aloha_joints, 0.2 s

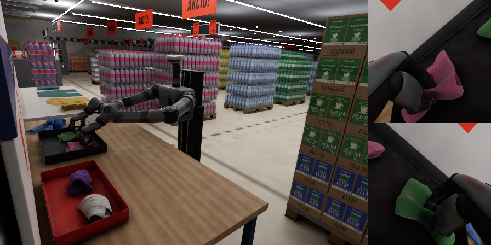R joints 61 33 -51 78 30 -63 52, 766 -85 45, 20 1 -98, 98 6 20, 6, tips 15 36 123, 25 58 124, 6 59 125, -13 54 121. L joints 70 49 -71 84 41 -55 64, 763 143 43, 20 0 -98, -98 1 -20, 6, tips 14 -36 123, 24 -58 124, 6 -60 124, -13 -55 121. Torso joints 494. Base. Camera 1008 1384 537, -58 -76 -29, -80 60 4
[1.221, 0.860, -1.232, 1.468, 0.713, -0.959, 1.117, 0.06, 0.014, -0.036, 0.123, 0.024, -0.058, 0.124, 0.006, -0.060, 0.124, -0.013, -0.055, 0.121, 1.068, 0.579, -0.897, 1.353, 0.525, -1.107, 0.902, 0.06, 0.015, 0.036, 0.123, 0.025, 0.058, 0.124, 0.006, 0.059, 0.125, -0.013, 0.054, 0.121, 0.494, 0.000, 0.000, 0.000]

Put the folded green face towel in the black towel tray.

[1.223, 0.850, -1.233, 1.455, 0.744, -0.968, 1.096, 0.00, 0.018, -0.049, 0.118, 0.024, -0.051, 0.121, 0.006, -0.056, 0.123, -0.013, -0.055, 0.121, 1.074, 0.570, -0.900, 1.338, 0.548, -1.126, 0.892, 0.00, 0.018, 0.051, 0.118, 0.024, 0.051, 0.122, 0.006, 0.054, 0.123, -0.013, 0.053, 0.121, 0.494, 0.000, 0.000, 0.000]
